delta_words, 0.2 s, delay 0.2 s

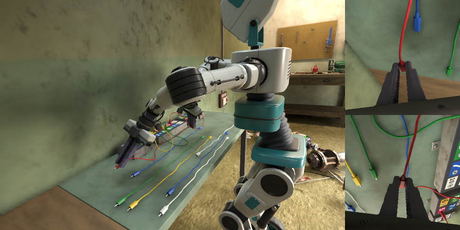R 97 369 1074, 10 86 49, -63 -33 71, 13. L -231 367 665, -58 78 -22, 72 37 -59, 13. Base. Camera 450, -2 27 96, 100 7 0

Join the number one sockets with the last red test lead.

R left 16 up 26 near 1 tipaway 4 cw 3 tipleft 14 close 13 L right 24 up 26 away 39 tipaway 16 ccw 4 tipleft 5 close 13 B500500500
